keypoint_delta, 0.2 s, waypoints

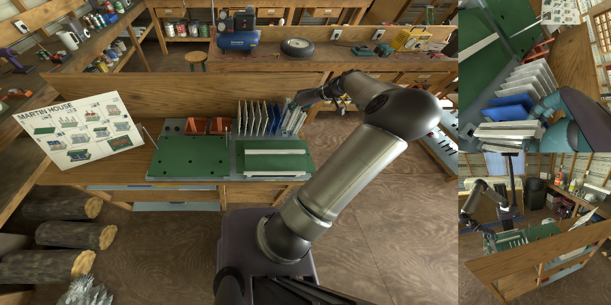R 332 509 597, 0 91 42, -100 0 0, 20, tips 15 29 124, 23 64 126, 6 64 125, -10 40 60, -21 39 54. Base. Head 0 56. Camera 724, 0 83 56, 100 0 0

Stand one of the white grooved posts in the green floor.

R481471459482501497512500497t502519494i499489497m500490496r500501497l500501498
